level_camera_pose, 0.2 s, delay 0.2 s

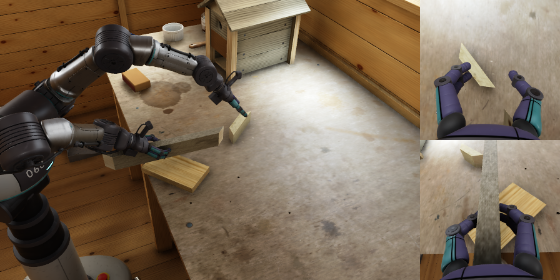R -126 657 738, 73 57 37, 39 9 -92, 16, tips 0 -13 94, 8 14 96, -8 14 96. L 75 627 868, 58 80 16, 36 -8 -93, 49, tips 0 31 96, 8 -30 97, -8 -30 96. Camera 735, -1 65 76, 100 1 0
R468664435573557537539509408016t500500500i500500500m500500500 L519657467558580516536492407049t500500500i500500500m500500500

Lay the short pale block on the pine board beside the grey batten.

R469664435573557537540509409001t500529480i500473486m500473486 L517660468545585528563492423050
